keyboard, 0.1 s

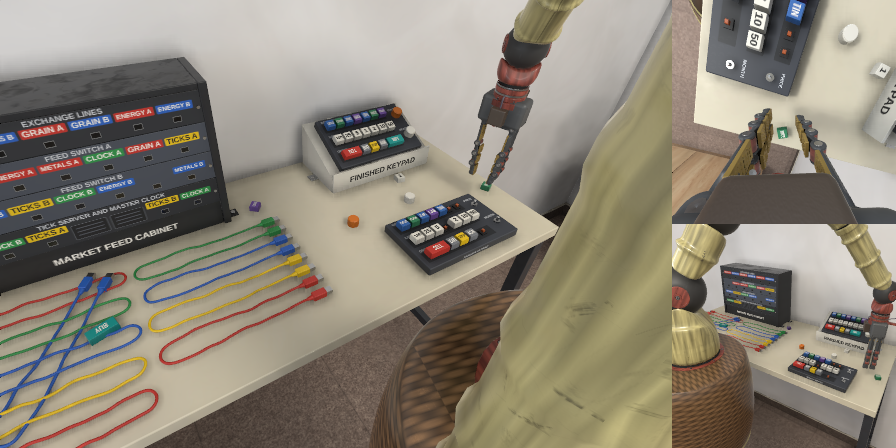R 366 493 789, -1 100 -1, -77 -1 64, 36. Base. Camera 570, 2 65 76, 100 -3 0

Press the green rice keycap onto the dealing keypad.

> d11 f6 w10 q2
